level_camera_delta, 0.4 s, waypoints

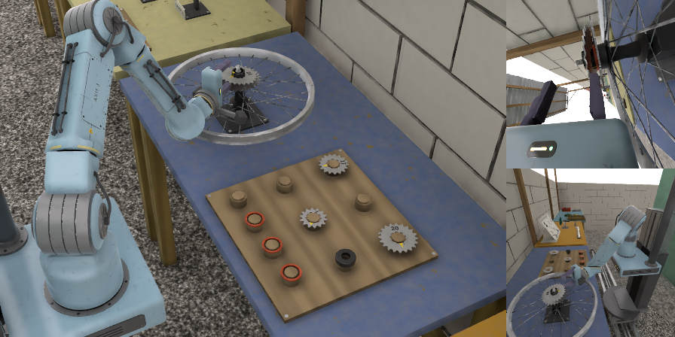R -74 1007 1421, 48 6 88, -3 100 -5, 55. Base. Camera 1949, 0 67 74, 100 1 0

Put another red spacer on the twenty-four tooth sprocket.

R510474380456492523500 B500500500
